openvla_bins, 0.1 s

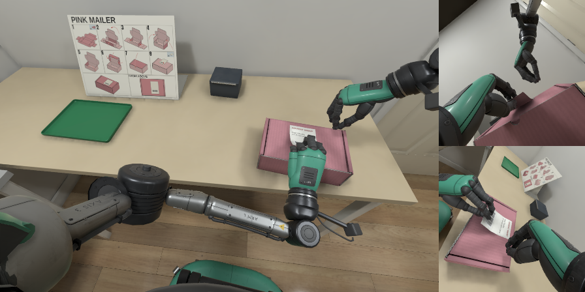R 329 -59 513, 2 62 78, -89 -35 30, 0, tips 15 41 124, 21 51 126, 4 51 125, -13 51 122, -28 53 109. L 236 5 497, 25 -43 87, -9 88 46, 0, tips 15 -44 123, 23 -55 125, 6 -55 124, -10 -43 56, -22 -42 51. Base. Head 12 45. Camera 1285, -3 -61 -79

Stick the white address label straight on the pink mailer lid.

114 128 133 128 128 128 0 128 128 128 128 128 128 128 128 128 128 128 128 128 128 128 128 128 128 128 128 128 1 128 128 128 128 128 128 128 128 128 128 128 128 128 128 128 128 128 128 128 128
